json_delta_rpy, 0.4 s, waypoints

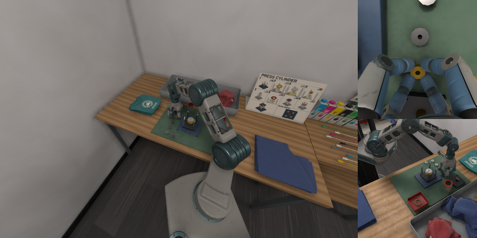R 642 62 28, 0 0 -100, 94 34 0, 21, tips 0 -19 158, 21 0 158, 0 20 158, -19 0 159. Base. Camera 16 149 734, 64 -12 -76, -18 -98 0

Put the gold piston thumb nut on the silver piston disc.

{"arm": {"position": {"x": 0.2, "y": 0.2, "z": -0.5}, "grip": 0.02, "thumb": {"thumb_x": 0.0, "thumb_y": 11.5, "thumb_z": -5.4}, "index": {"index_x": -16.7, "index_y": 0.0, "index_z": -8.4}, "middle": {"middle_x": 0.0, "middle_y": -14.8, "middle_z": -7.6}, "ring": {"ring_x": 17.7, "ring_y": 0.0, "ring_z": -9.3}}}
